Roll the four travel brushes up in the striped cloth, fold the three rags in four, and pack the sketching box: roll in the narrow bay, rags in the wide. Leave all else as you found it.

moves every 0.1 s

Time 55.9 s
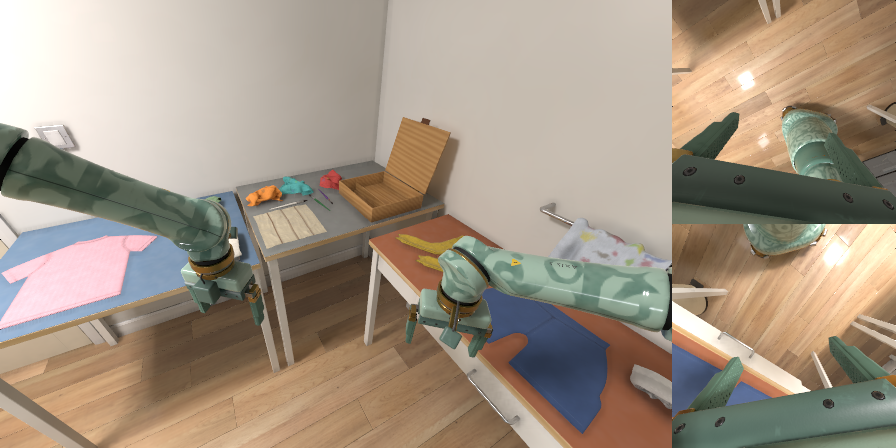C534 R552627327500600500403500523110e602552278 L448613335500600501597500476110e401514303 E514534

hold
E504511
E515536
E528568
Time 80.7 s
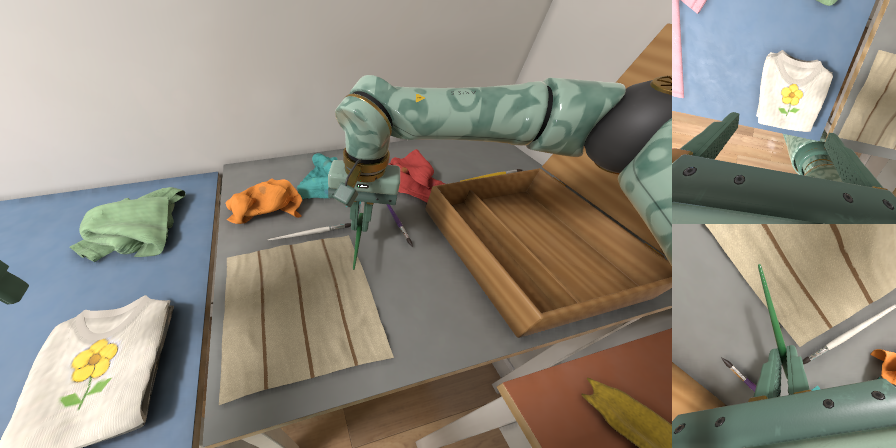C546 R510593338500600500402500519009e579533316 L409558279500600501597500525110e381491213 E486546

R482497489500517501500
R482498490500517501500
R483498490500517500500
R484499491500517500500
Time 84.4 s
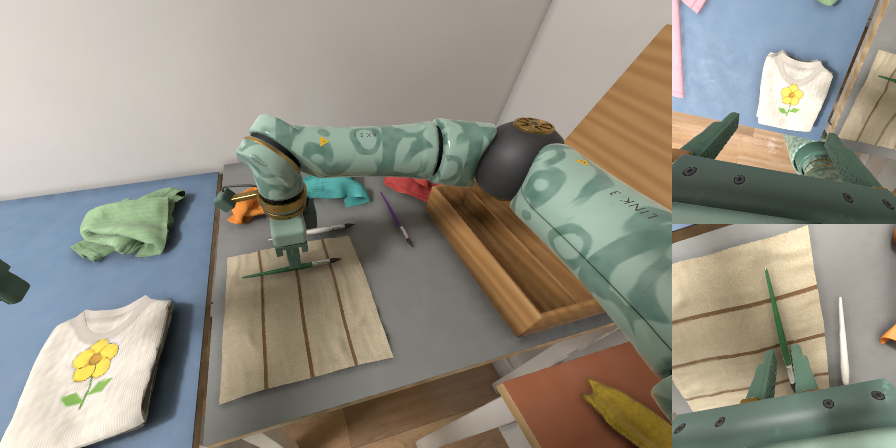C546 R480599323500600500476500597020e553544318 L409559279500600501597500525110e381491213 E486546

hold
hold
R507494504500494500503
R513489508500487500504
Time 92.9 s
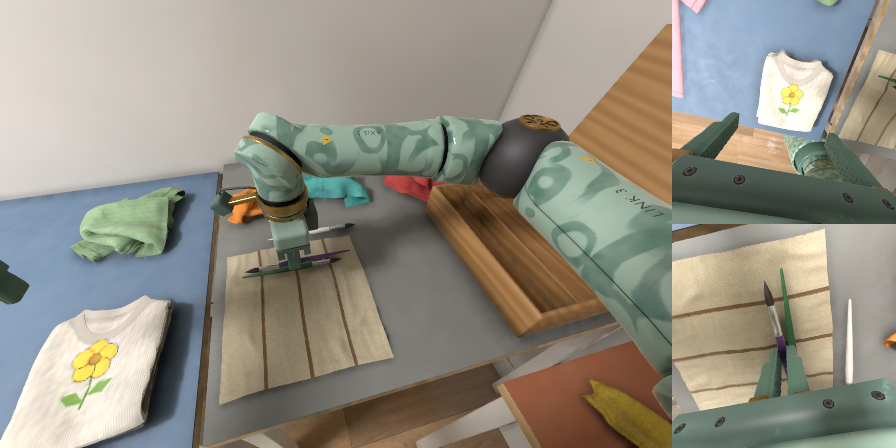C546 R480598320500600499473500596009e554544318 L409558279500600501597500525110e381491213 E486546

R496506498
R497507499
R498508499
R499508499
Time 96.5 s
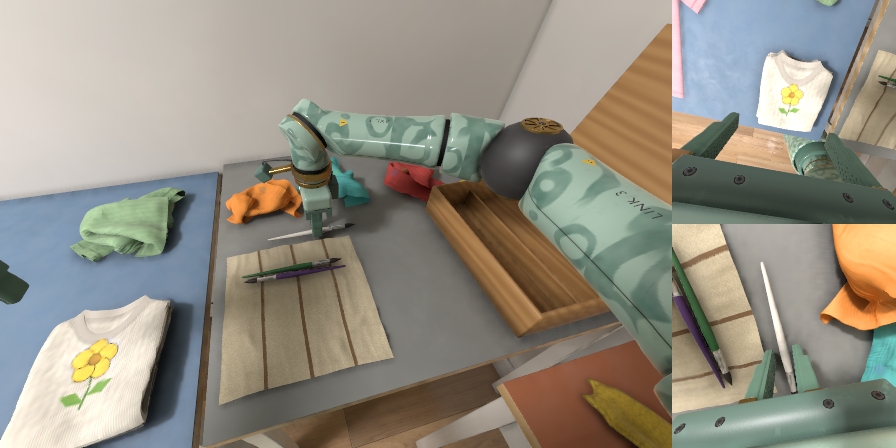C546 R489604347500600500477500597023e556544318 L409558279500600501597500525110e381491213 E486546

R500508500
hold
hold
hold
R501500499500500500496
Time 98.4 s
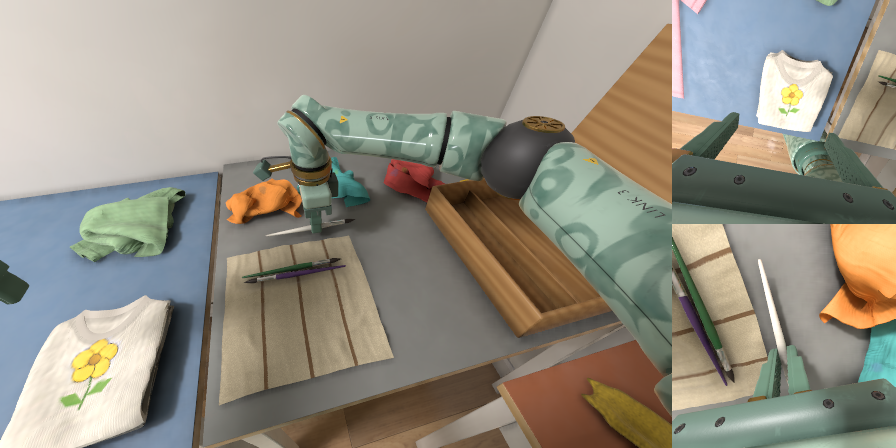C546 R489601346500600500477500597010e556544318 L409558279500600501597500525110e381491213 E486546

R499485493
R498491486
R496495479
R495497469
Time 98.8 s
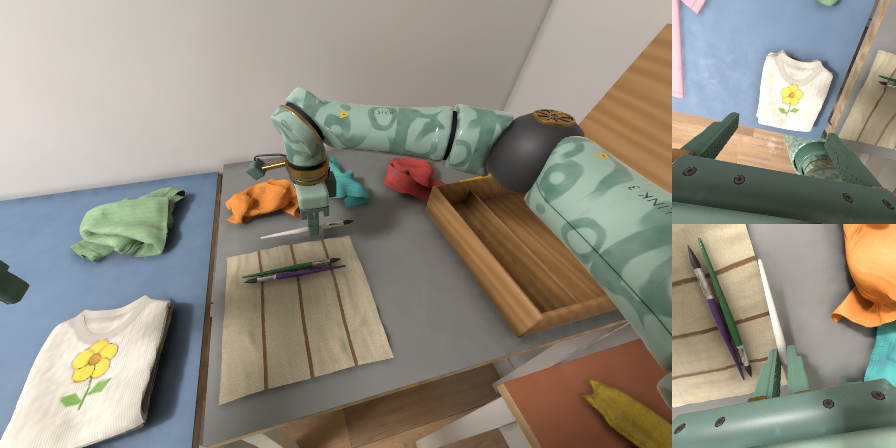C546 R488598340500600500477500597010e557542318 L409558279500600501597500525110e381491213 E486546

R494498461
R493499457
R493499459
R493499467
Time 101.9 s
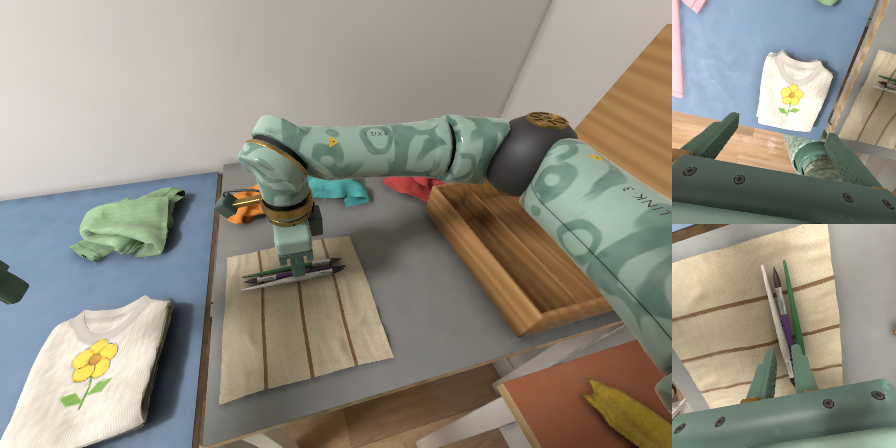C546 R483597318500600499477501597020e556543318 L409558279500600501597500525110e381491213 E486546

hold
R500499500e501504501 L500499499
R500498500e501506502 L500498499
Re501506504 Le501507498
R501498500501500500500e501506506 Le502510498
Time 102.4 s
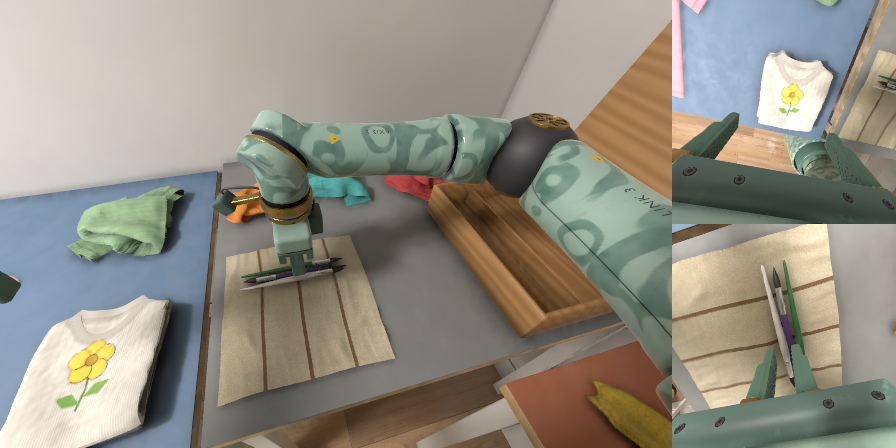C546 R483595317500600499477501597020e556543318 L409556278500600501597500525110e382490211 E486546

R500499499e500508508 Le503512498
Re499508507 L501500500e503512498
R500500500e499507506 Le502511499
Re500505505 L500500500e502508499
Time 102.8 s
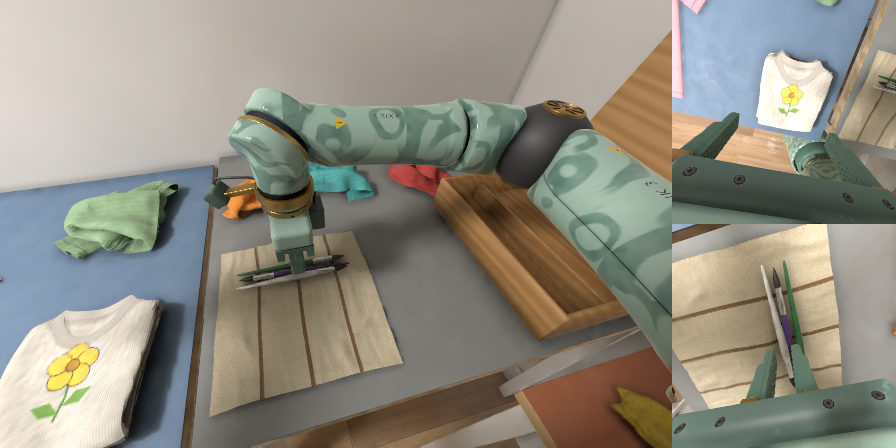C546 R484588313500600500477500597020e557539317 L410549274500600501597500525110e384488207 E486546

Le501504500
hold
hold
hold
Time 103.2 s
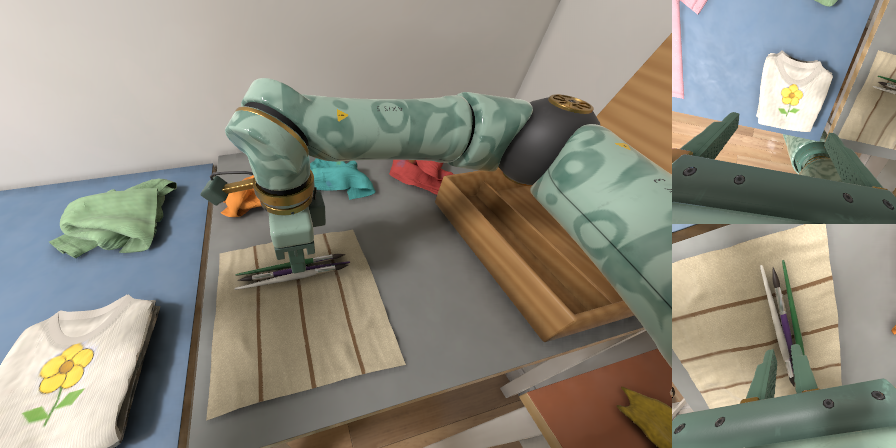C546 R485586312500600500477500597020e557538317 L410548274500600501597500525110e384488206 E486546

hold
R514493514500500499500
R528485528500499498503
R535482536500499497500 L501499499
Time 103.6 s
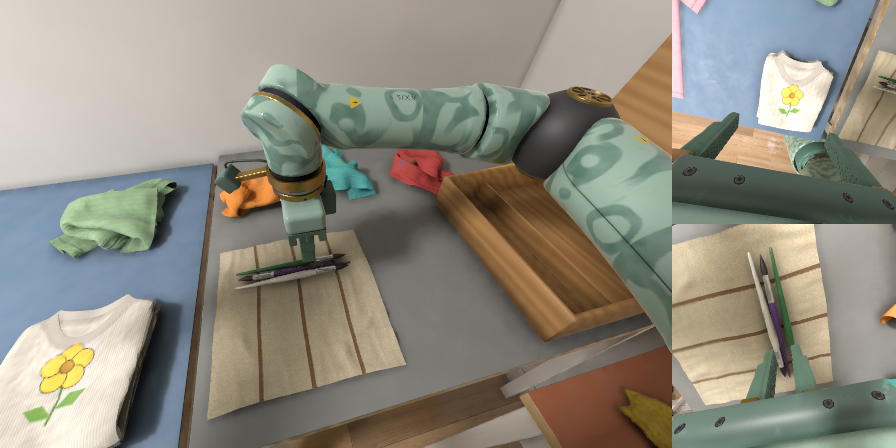C546 R490584318501600500476500597023e562535317 L410548274500600501597500525110e384488206 E486546

R535484535501500497500
R534485535501500497500
R535485535501499497500
R536487534501499496500
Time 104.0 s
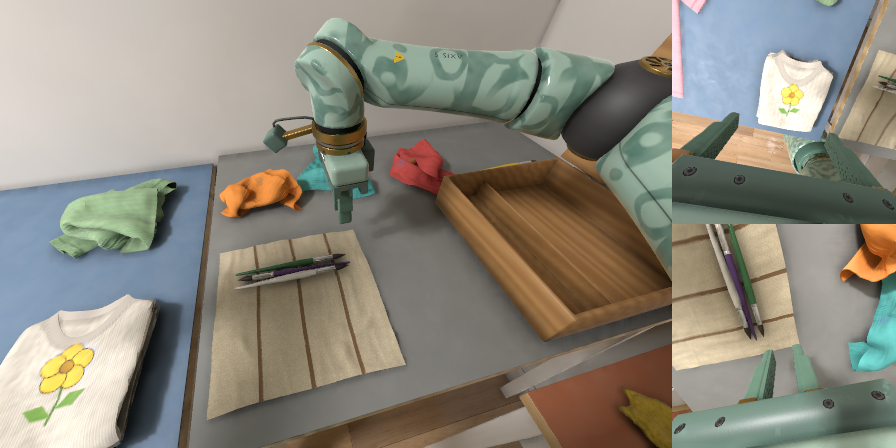C546 R504577333505600501475500597023e572528315 L410548274500600501597500525110e384488206 E486546

R536490533501500496500
R535491534501500496500
R535492534502500496503
R536493534502500495500
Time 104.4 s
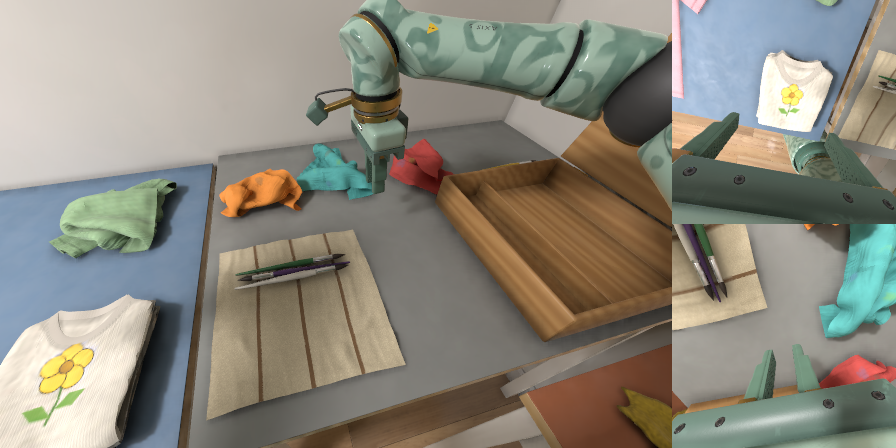C546 R519573347510599502475500597026e578523313 L410548274500600501597500525110e384488206 E486546

R536493535501500495500
R536493535501500495500
R536495534502500496500e503499499
R537495532502500496500
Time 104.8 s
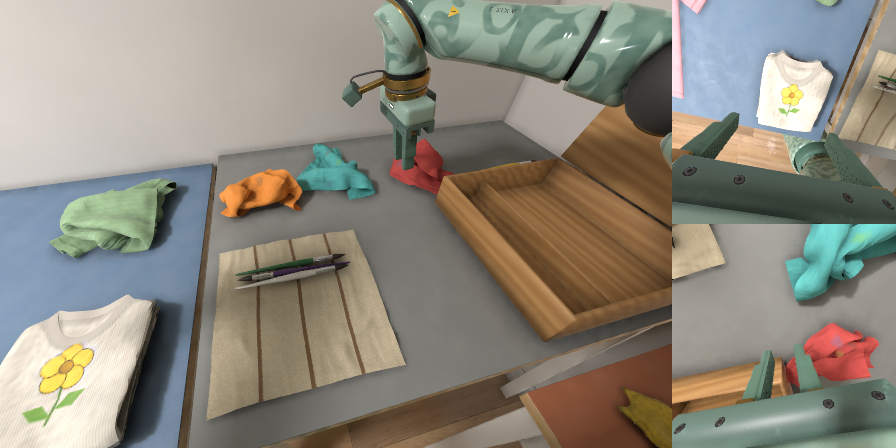C546 R534571362516599504475501597026e580521312 L410548274500600501597500525110e384488206 E486546

R537496530502500495503
R537496527502500495500
R538498523502500495500
R540500520501500495500
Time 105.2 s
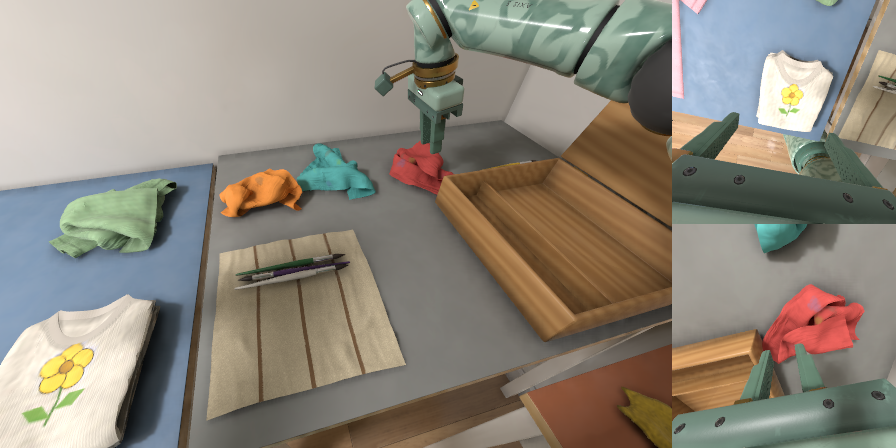C546 R549570373522597505475500597029e580520312 L410548274500600501597500525110e384488206 E486546

R540502519501500496500
R541504517501500496500
R542506516502500496500
R541507515502500496500
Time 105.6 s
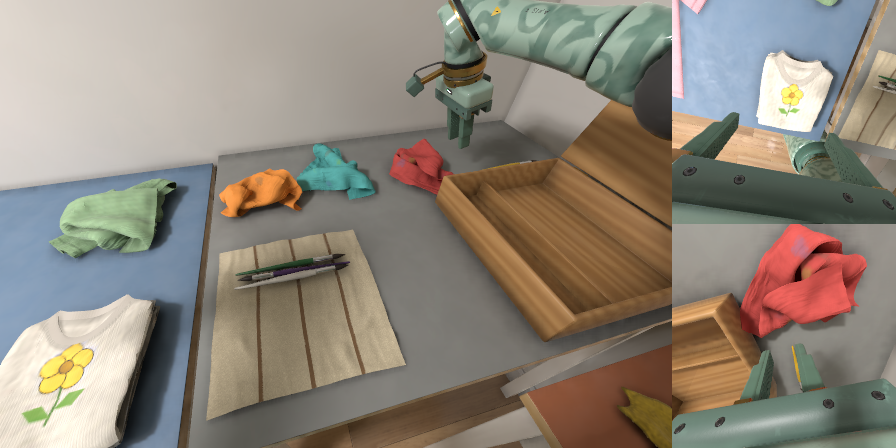C546 R566571381527596507475500597029e582522312 L410548274500600501597500525110e384488206 E486546

R540508514501500496500
R538509512501500496500
R536510511501501496500
R534512509
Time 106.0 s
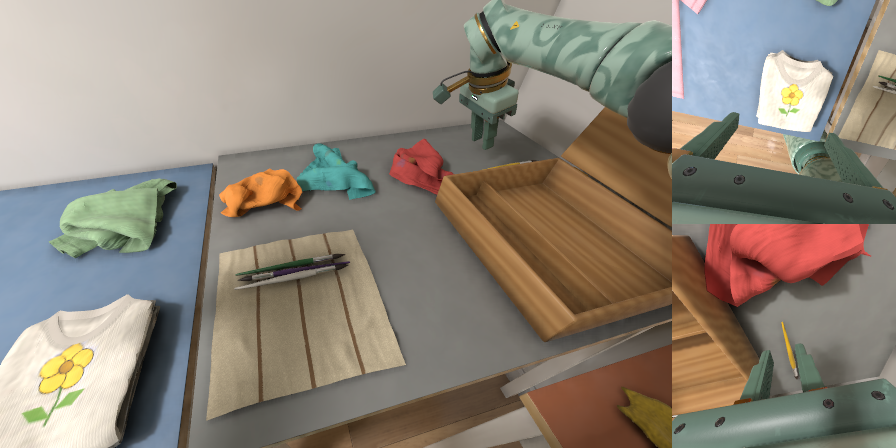C546 R583575386532594507476501597029e583525312 L410548274500600501597500525110e384488206 E486546

R531513508501500499500
R530515507
R529516506
R527518505
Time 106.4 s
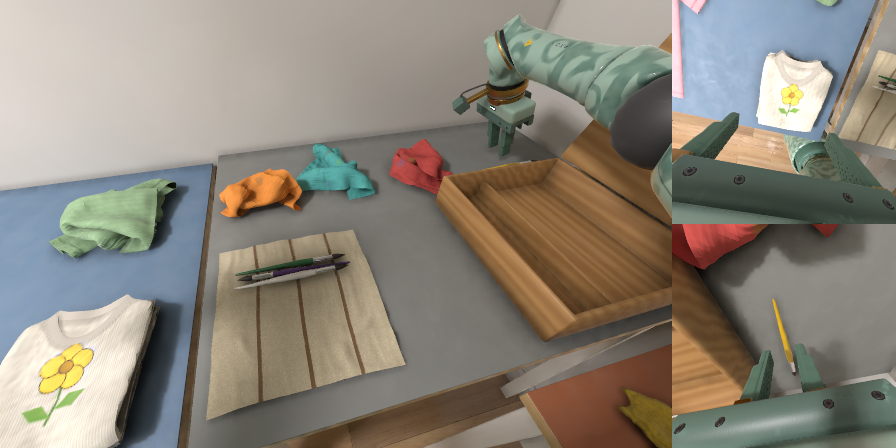C546 R595582390533594508476500597029e583531313 L410548274500600501597500525110e384488206 E486546

R524519504
R515512502
hold
R500499500
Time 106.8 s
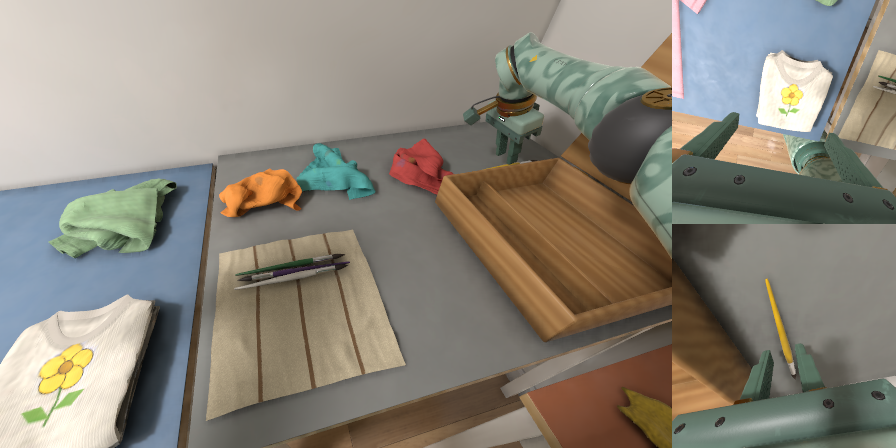C546 R602587391533594508476500597029e582535314 L410548274500600501597500525110e384488206 E486546

hold
R500500500
R502504500
R503509500
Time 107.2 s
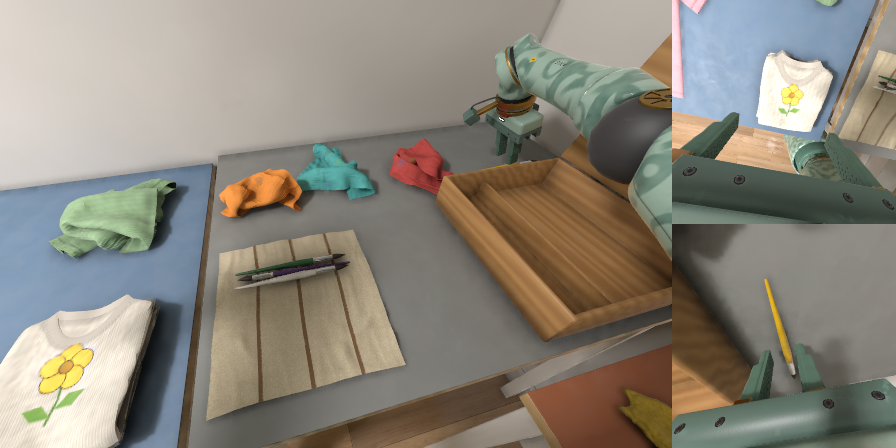C546 R602588391533594508476500597029e581536314 L410548274500600501597500525110e384488206 E486546

R504512501
R504512501500500500497
R503509500
R502507500
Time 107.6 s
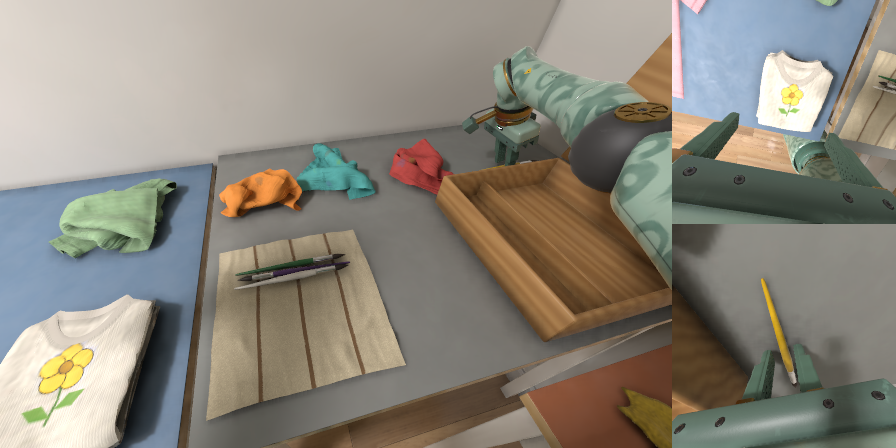C546 R603593391533594508476500597026e579539315 L410548274500600501597500525110e384488206 E486546

R502506500
R501505500
R501503499
hold
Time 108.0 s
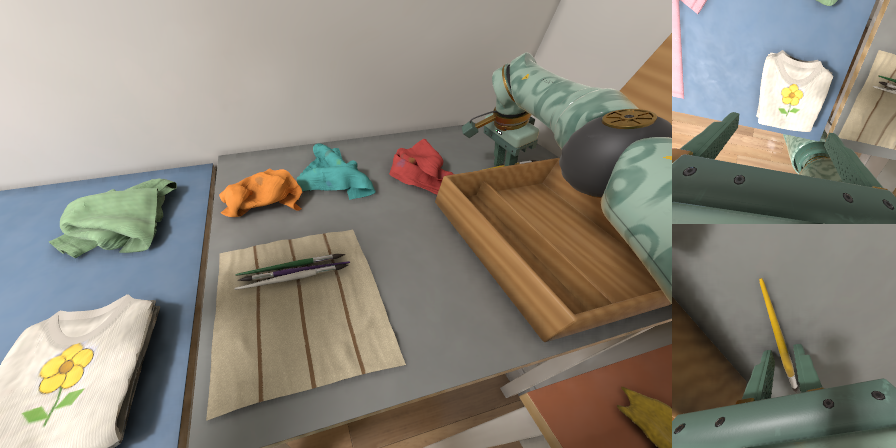C546 R604595392533594509476500597026e578541315 L410548274500600501597500525110e384488206 E486546

hold
R500501500
hold
hold
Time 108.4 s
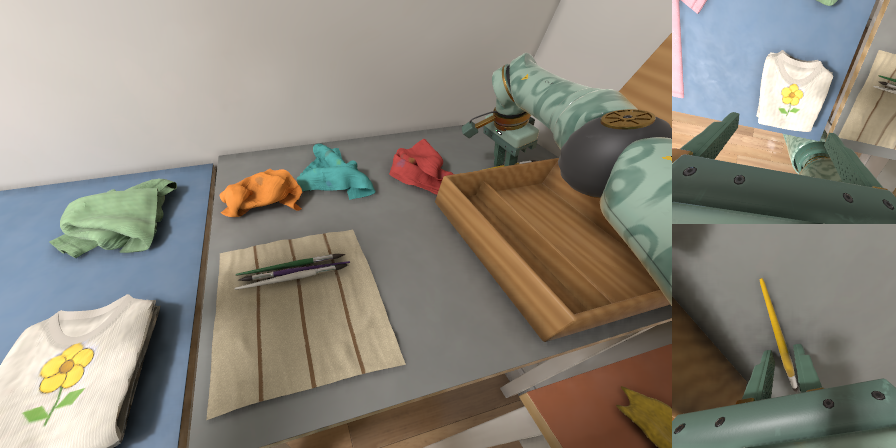C546 R604595392533594509476500597026e577541315 L410548274500600501597500525110e384488206 E486546

R500501500500500500496
hold
R500501500500500500496
hold
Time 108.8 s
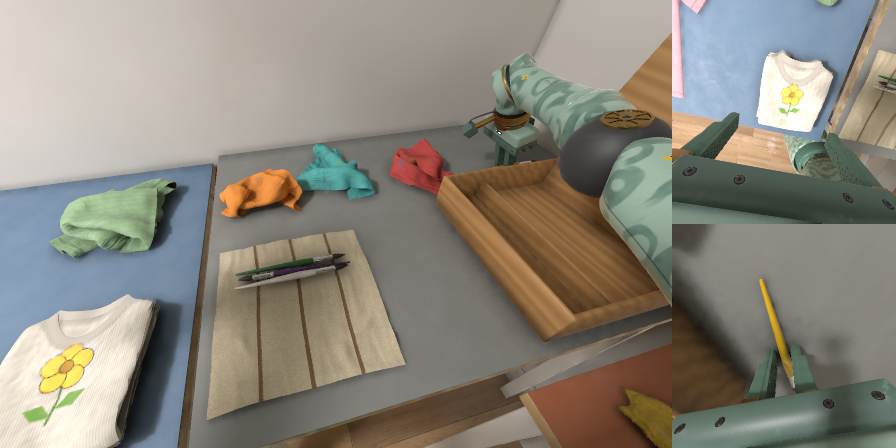C546 R604595392533594509476500597019e577541315 L410548274500600501597500525110e384488206 E486546

R500501499500500500496
hold
R500501499500500500496
hold
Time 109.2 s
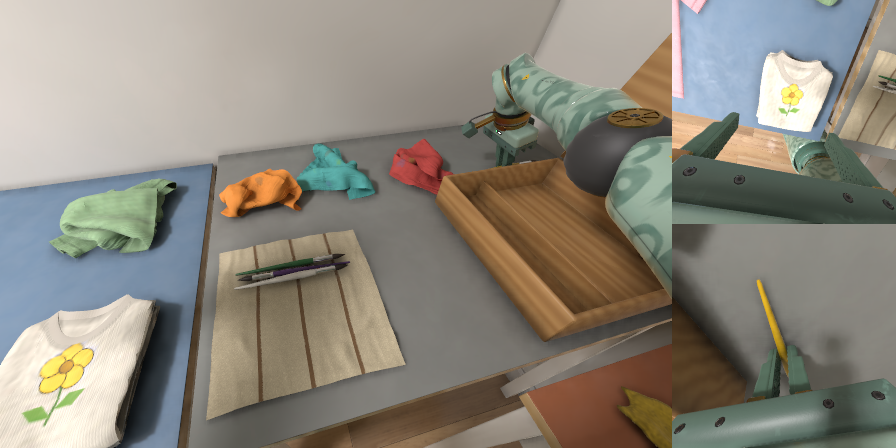C546 R604595392533594509476500597011e579540315 L410548274500600501597500525110e384488206 E486546

R501501500500500500497
hold
hold
hold
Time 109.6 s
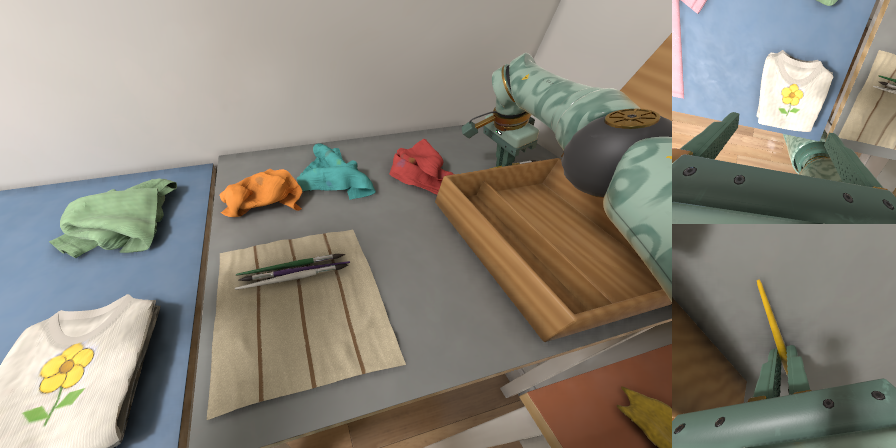C546 R604595392533594509476500597010e578541315 L410548274500600501597500525110e384488206 E486546

R497490499500500500497
R494480498
R492474497
R489474496
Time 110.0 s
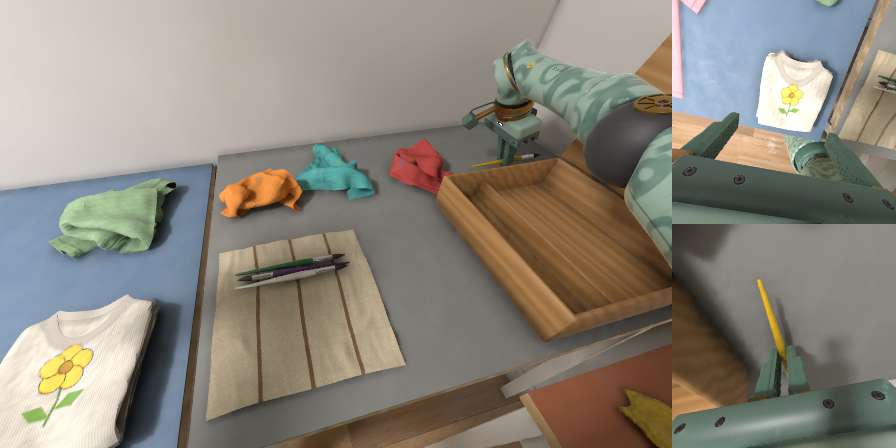C546 R602588391533594509476500597009e582536314 L410548274500600501597500525110e384488206 E486546

R486474495
R482473493
R478473491
R475474490
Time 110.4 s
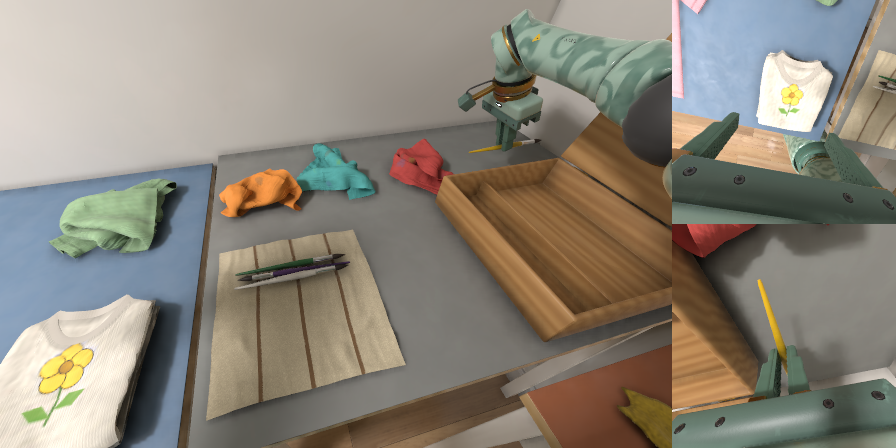C546 R595577389533594509476500597009e585528312 L410548274500600501597500525110e384488206 E486546

R473479489
R473484488500501501500
R473490487500506501500
R473494487500511500500
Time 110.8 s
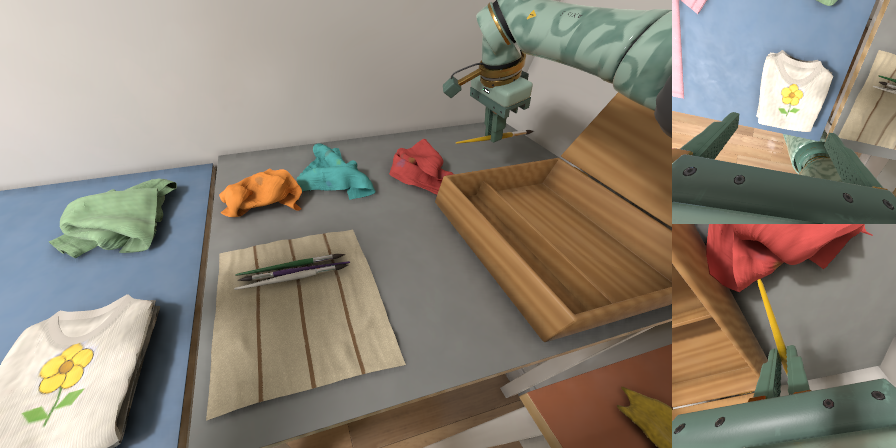C546 R583571384533594508479499598009e586522310 L410548274500600501597500525110e384488206 E486546

R473496487499513500500
R472496487499514500500e488499503
R472497486500514501500
R471498485500514500500
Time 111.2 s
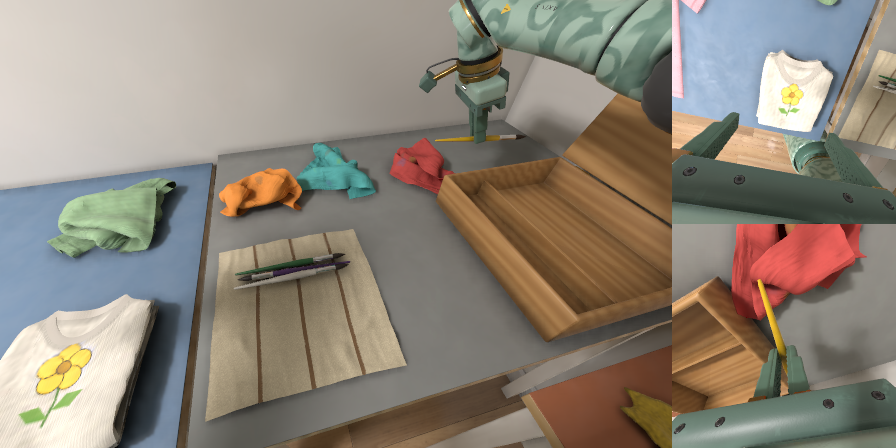C546 R572568378534594500499500600009e582520311 L410547273500600501597500525110e384487205 E486546

R471496485500514500500
R471497484500514500500
R472498484500514500500
R473499484500514500500
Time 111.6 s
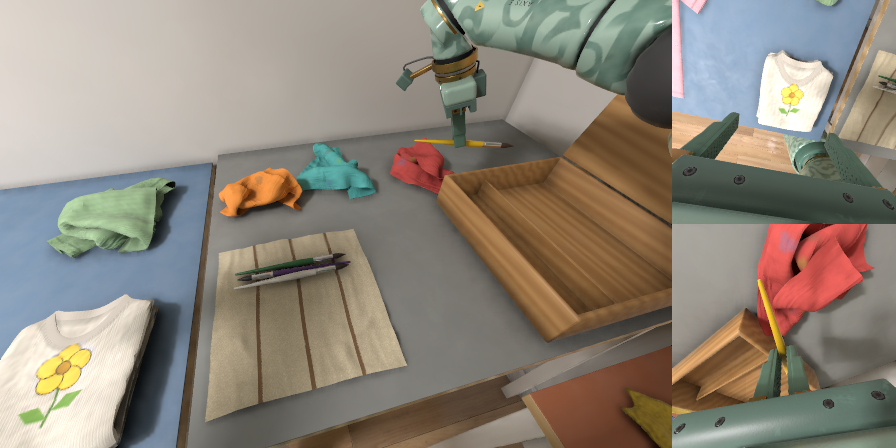C546 R560568371534594494519500598009e577518312 L410547273500600501597500525110e384487205 E486546

R475499484500514501500
R476499485500514501500
R478499485500516500500
R479500485500518500500
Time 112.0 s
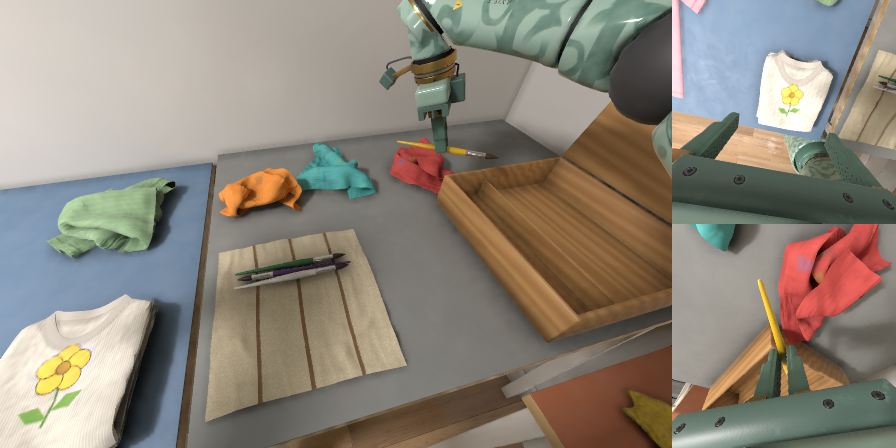C546 R550567365531594487540500592009e573518313 L410547273500600501597500525110e384487205 E486546

R480500485500519500500
R481501484500520500500
R481501484500520500500
R481501483500519501500
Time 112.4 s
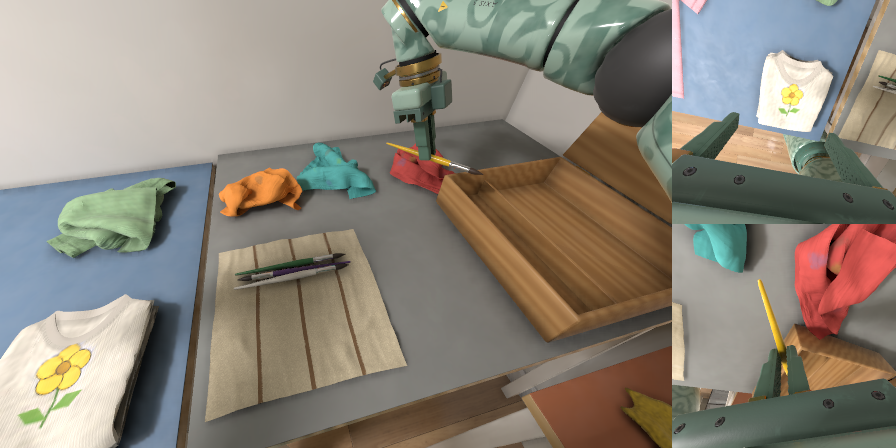C546 R541568359527594479564499577009e571519313 L410547273500600501597500525110e384487205 E486546

R482501483500519501500
R484502484500519500500
R484502484500520500500
R484502484500520500500
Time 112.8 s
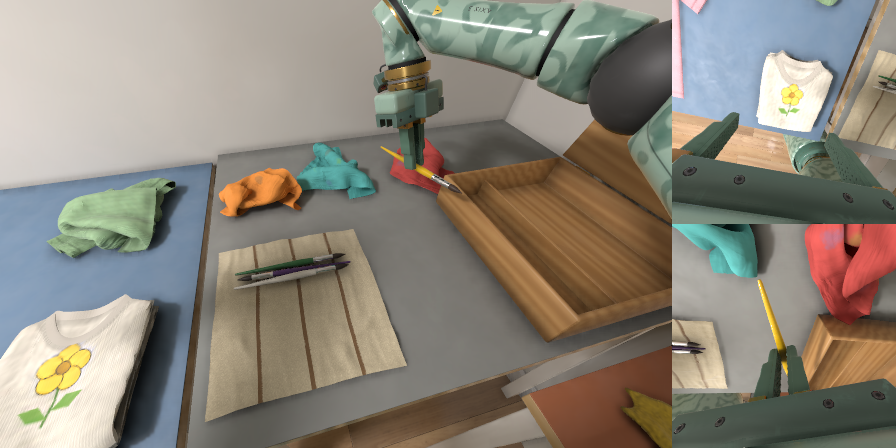C546 R534569352520594472583500556009e572521314 L410547273500600501597500525110e384487205 E486546

R484502483500520500500
R484503484500519500500
R484503484500519501500
R484502485500520501500
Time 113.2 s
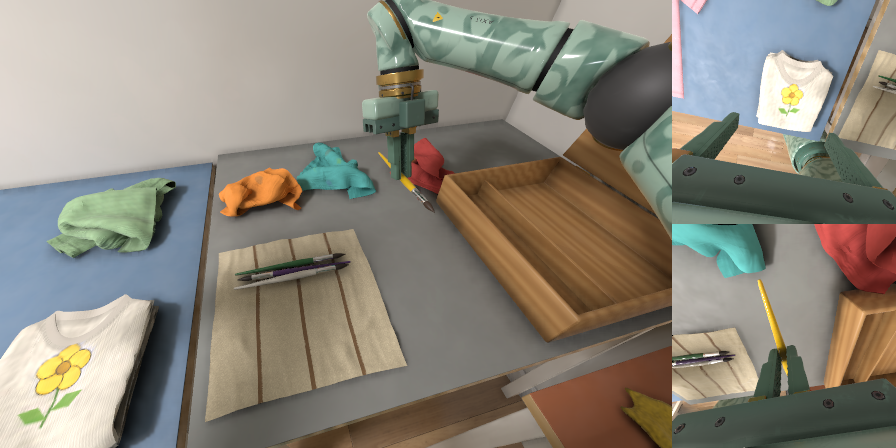C546 R527570346511594468595500531009e575526314 L410547273500600501597500525110e384487205 E486546

R484502485500520500500
R483503485500520500500
R483503485500519500500
R483503486500519500500
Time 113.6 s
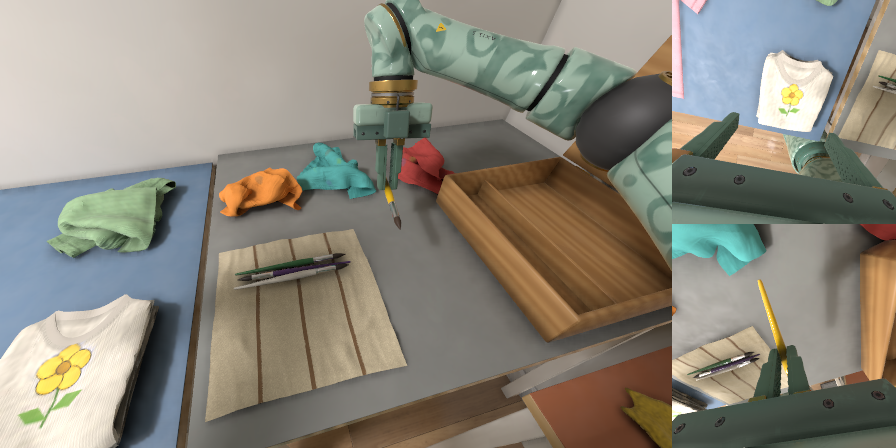C546 R520571340502594466600500503009e577533315 L410547273500600501597500525110e384487205 E486546

R483503486500518500500
R483504486500518501500
R483504486500518501500
R483505486500519500500
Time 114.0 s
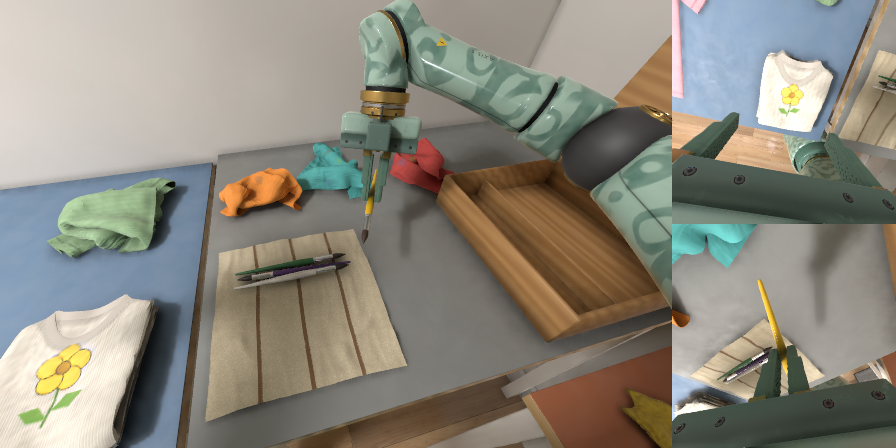C546 R513573334492594467597500478009e577541315 L410547273500600501597500525110e384487205 E486546

R482505486500519500500
R482506487500518501500
R483506487499518501500
R483506487499518500500e493523496
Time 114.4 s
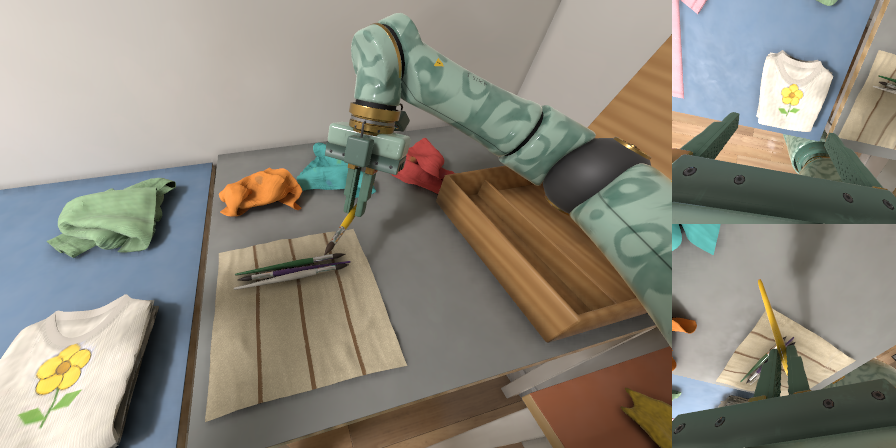C546 R506576329484594470588500453009e576549315 L410547273500600501597500525110e384487205 E486546

R483506488500518500500
R483506488500518500500
R484507488500518500500
R484506489500518500500e496513498
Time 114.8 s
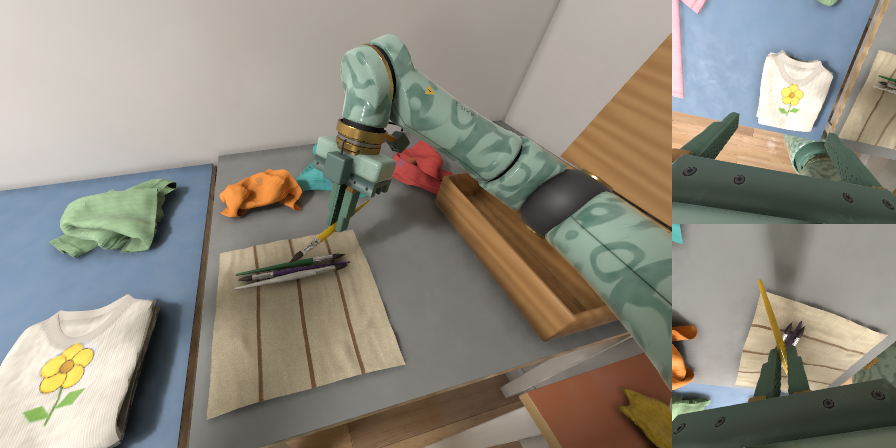C546 R499580324477594475573500432009e573559313 L410548274500600501597500525110e384488206 E486546

R484506489500518501500
R484506490500518501500
R483507491500517500500e492512497
R484507491500517500500e493508498
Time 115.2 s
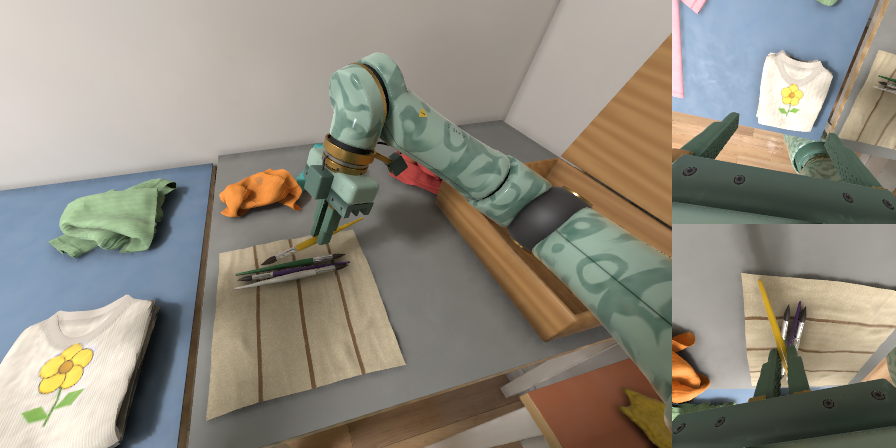C546 R492582320471594482553500415009e570564312 L410548274500600501597500525110e384488206 E486546

R484507491500516500500e493508498
R485508492500516500500e493508498
R485508492500516500500e493506499
R487511493499515500500e494507499
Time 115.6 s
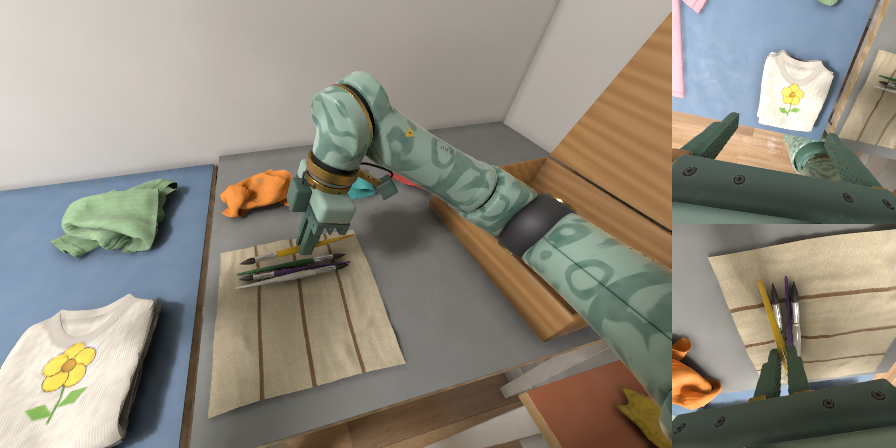C546 R486585318468594490532501405009e568567313 L410548274500600501597500525110e385488207 E486546

R492509496498510501500e496506499
R502501502499500500500
hold
hold
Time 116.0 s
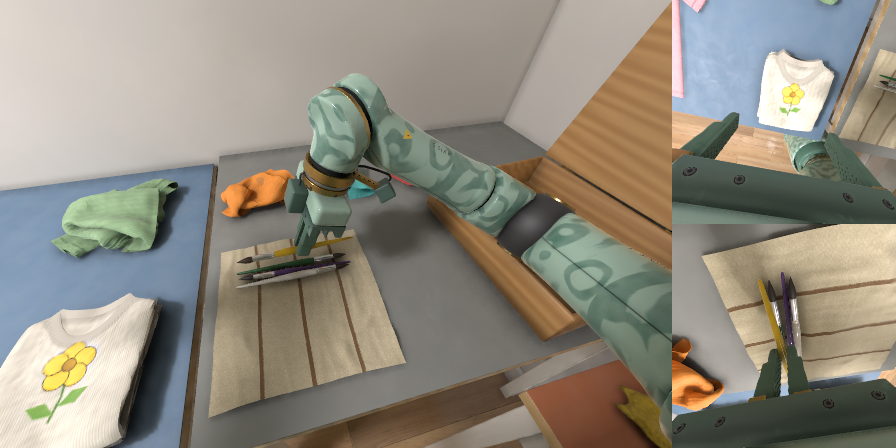C546 R485585318468594491531501405009e567567313 L410548274500600501597500525110e384488207 E486546

hold
hold
R501501502
R501501502500500500500e502496501
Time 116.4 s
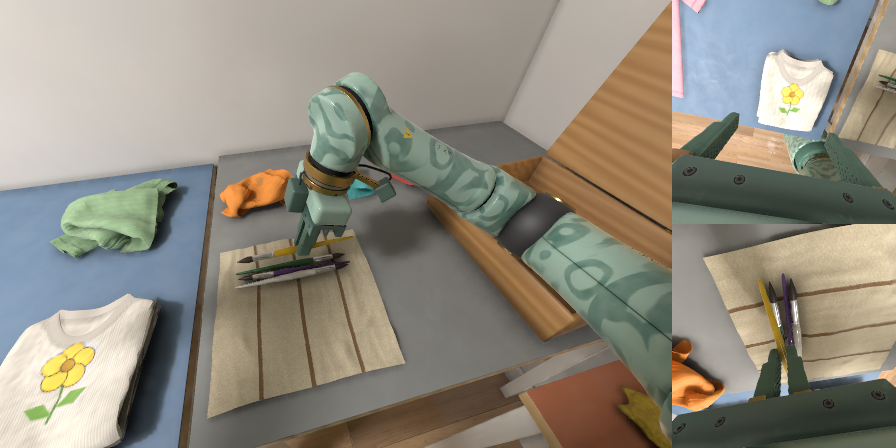C546 R485585318468594490531501405009e567566313 L410548274500600501597500525110e384488207 E486546

Re503494502
hold
hold
R500499499
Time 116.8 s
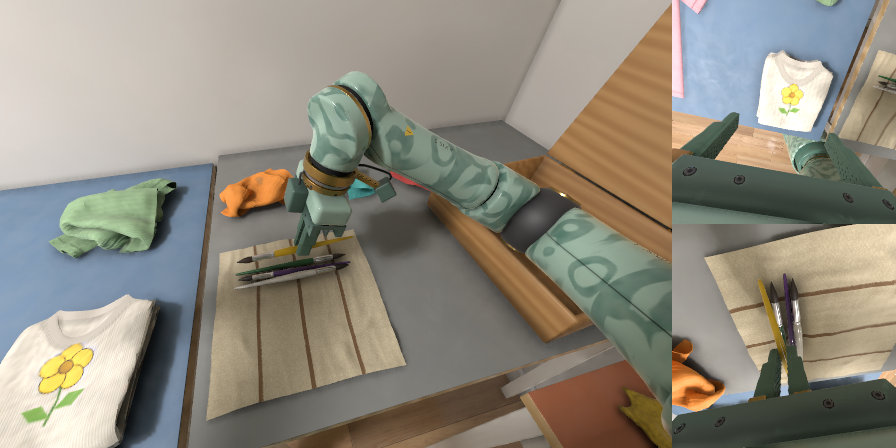C546 R485585318468594491531501405009e568565313 L410547273500600501597500525110e384488206 E486546

hold
hold
Re503494502
Re508482504
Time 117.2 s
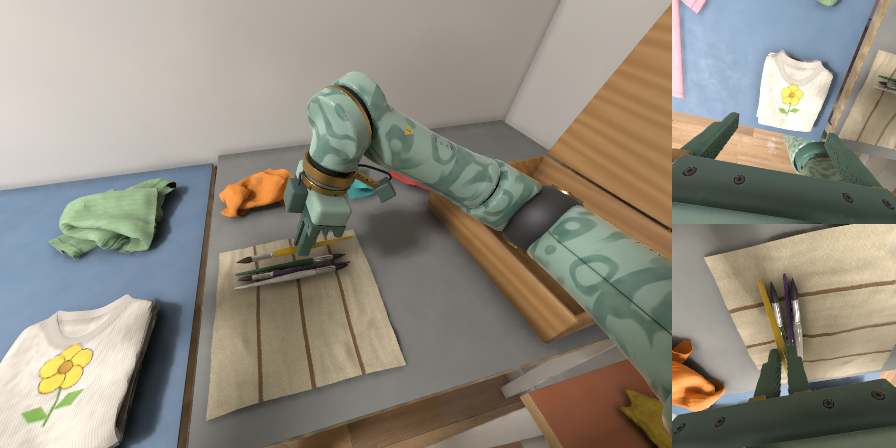C546 R485585318468594491531501405009e568564313 L410547273500600501597500525110e384488206 E486546

Re512471506
R500499499e513466506
Re512464505
Re510462503
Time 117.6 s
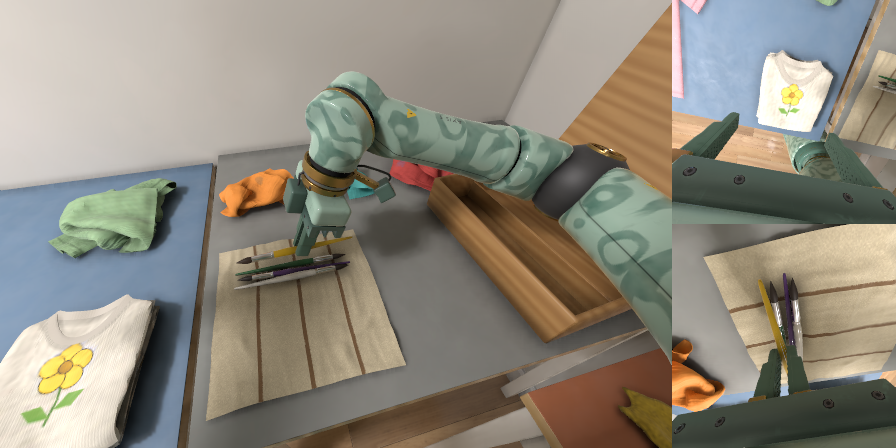C546 R485585318468594491530501405009e573550315 L410548273500600501597500525110e384488206 E486546

Re507462502
Re505460500
R500499499e504460498
Re501472498
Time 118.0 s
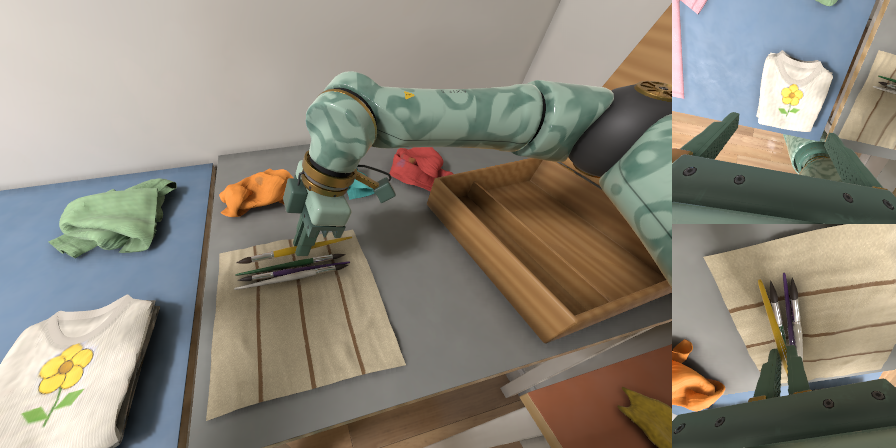C546 R485585318468594491530501405009e575534315 L410548274500600501597500525110e384488206 E486546

hold
hold
hold
hold
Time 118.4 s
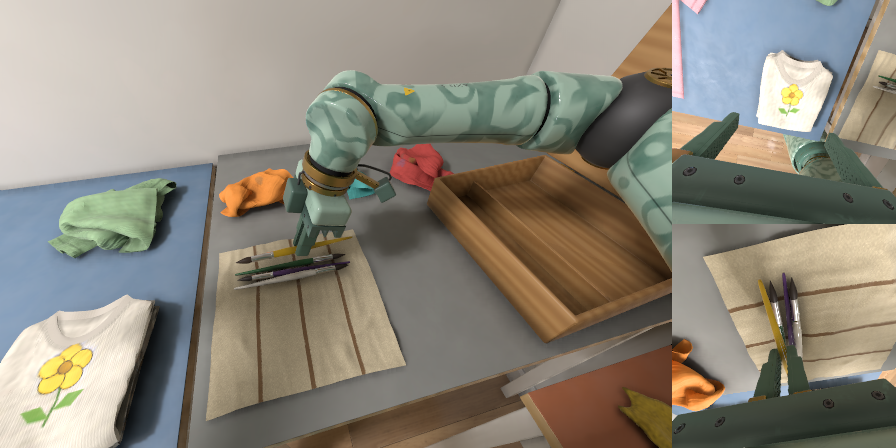C546 R485585318468594491530501405009e575531315 L410548273500600501597500525110e384488206 E486546

R499504498500501500500
R496508496500503500500
R495510494500505500500
R495509495500505500500
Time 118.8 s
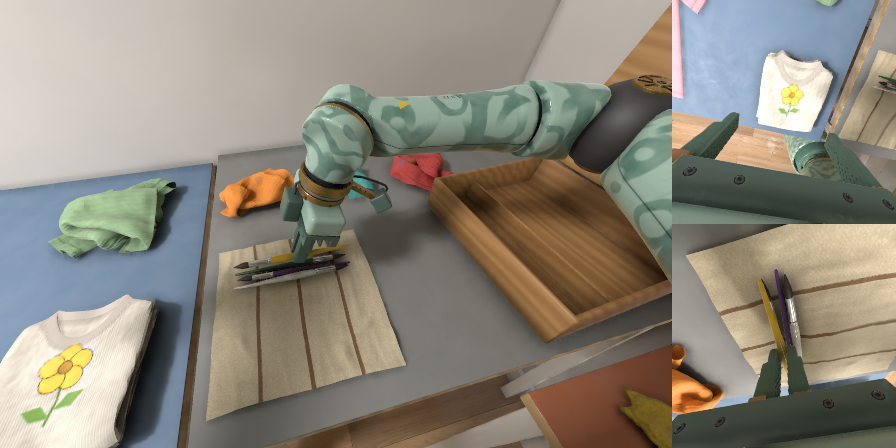C546 R484588316468594493525501403009e574533315 L410548273500600501597500525110e384488206 E486546

R497507497
R499506499
R500505499
R500504499
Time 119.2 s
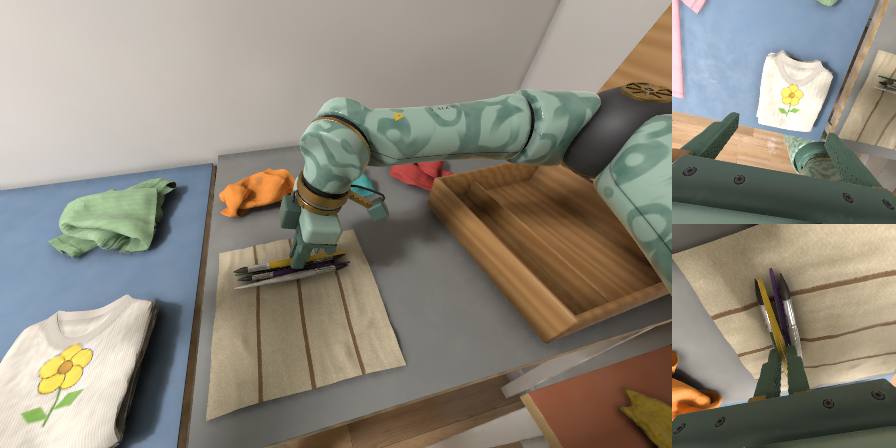C546 R483591316468594493524501403009e573535316 L410548273500600501597500525110e384488206 E486546

R500502499
hold
hold
R500500500500500500508
hold
